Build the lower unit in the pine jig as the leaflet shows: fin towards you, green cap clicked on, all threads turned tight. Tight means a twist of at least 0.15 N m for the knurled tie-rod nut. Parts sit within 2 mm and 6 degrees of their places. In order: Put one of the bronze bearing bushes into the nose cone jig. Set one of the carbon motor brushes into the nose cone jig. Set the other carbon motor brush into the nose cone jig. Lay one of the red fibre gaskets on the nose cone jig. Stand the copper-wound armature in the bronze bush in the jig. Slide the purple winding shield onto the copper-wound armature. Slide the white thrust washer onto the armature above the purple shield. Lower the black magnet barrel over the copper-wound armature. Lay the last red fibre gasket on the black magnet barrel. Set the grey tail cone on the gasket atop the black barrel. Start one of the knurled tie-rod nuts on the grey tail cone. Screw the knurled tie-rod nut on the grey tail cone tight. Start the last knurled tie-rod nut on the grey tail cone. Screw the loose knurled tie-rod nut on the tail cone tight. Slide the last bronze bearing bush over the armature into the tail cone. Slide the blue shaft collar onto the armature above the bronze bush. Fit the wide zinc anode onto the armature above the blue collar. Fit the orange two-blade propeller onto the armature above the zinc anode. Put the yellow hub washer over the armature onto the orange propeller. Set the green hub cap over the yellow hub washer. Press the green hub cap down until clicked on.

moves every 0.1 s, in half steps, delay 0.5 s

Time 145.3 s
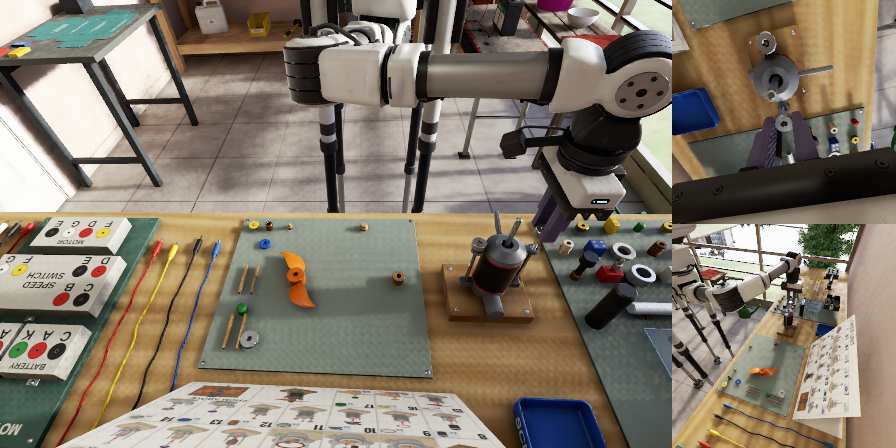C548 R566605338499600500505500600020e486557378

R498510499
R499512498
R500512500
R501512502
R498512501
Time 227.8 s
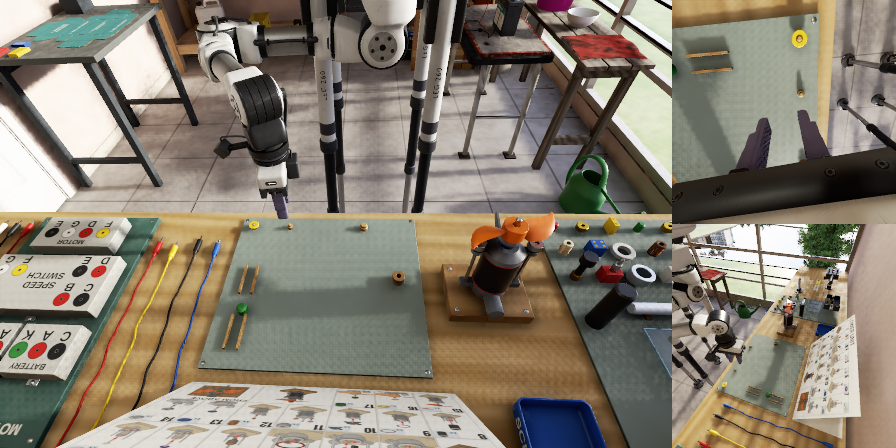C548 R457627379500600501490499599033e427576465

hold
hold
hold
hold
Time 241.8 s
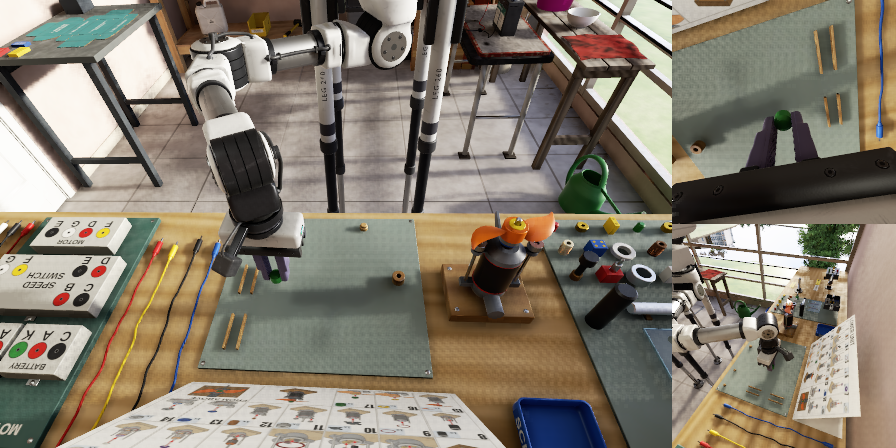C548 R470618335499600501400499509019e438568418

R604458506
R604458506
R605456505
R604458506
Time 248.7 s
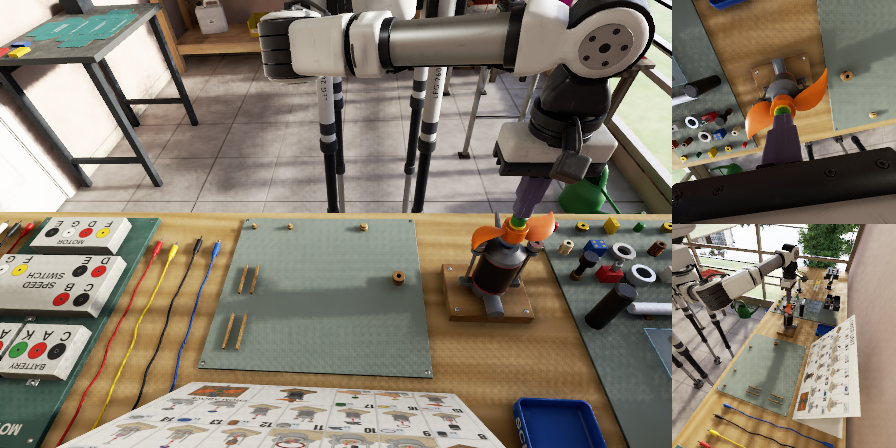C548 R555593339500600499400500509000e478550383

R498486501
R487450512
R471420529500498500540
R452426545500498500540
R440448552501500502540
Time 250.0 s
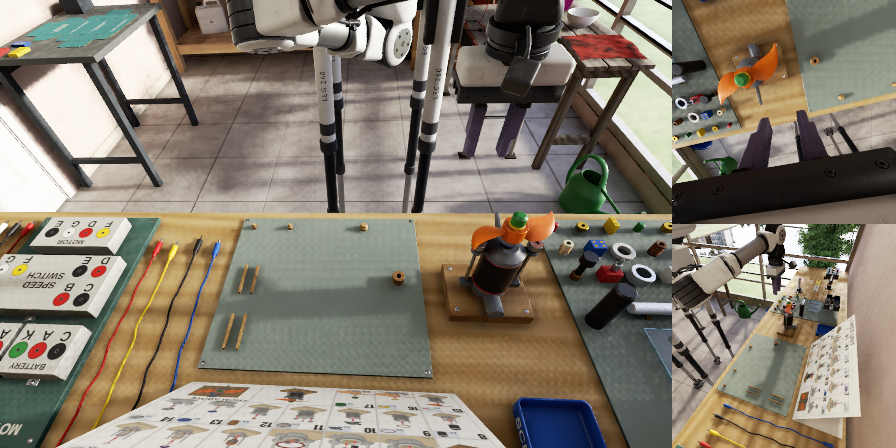C548 R541575352500600500400500508045e466542394

hold
hold
hold
hold
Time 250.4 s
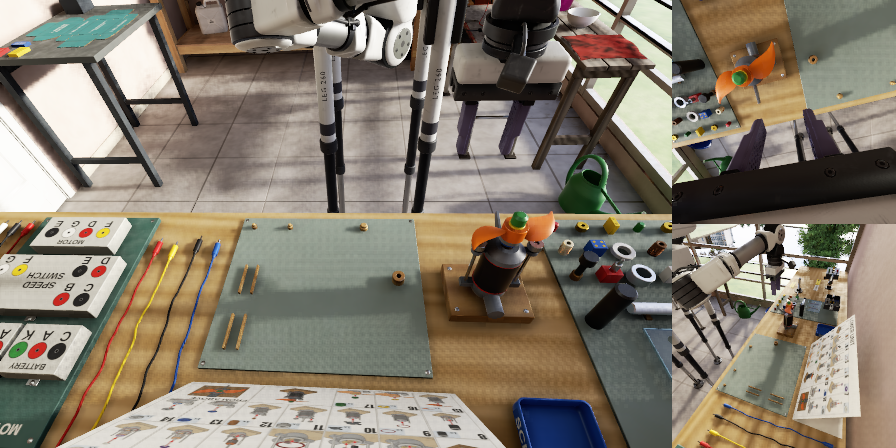C548 R541575353500600501400499508045e466542394

hold
hold
hold
hold
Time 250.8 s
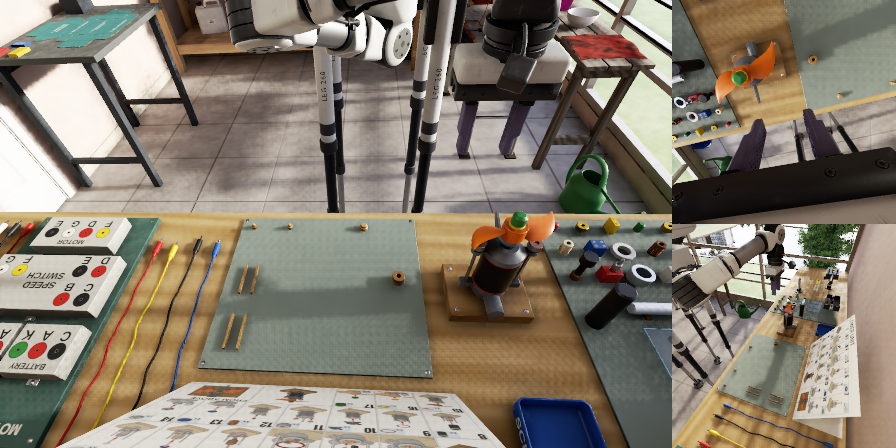C548 R541575352500600501400499508045e466542394

hold
hold
hold
hold
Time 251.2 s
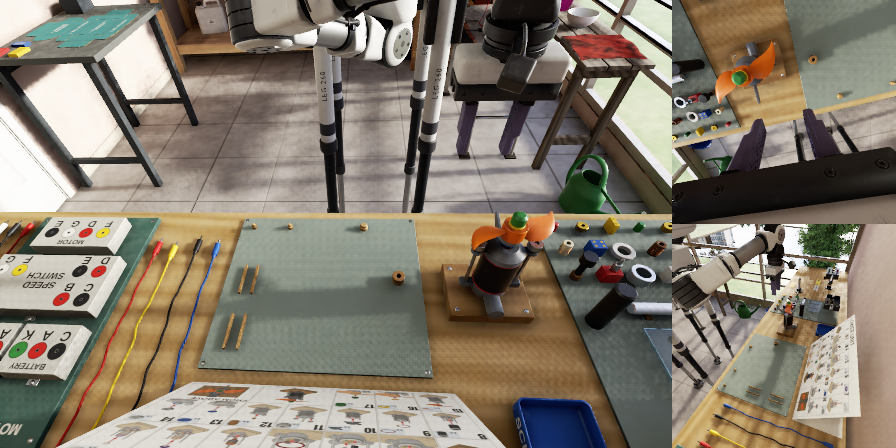C548 R541575352500600501400499508045e466542394

done
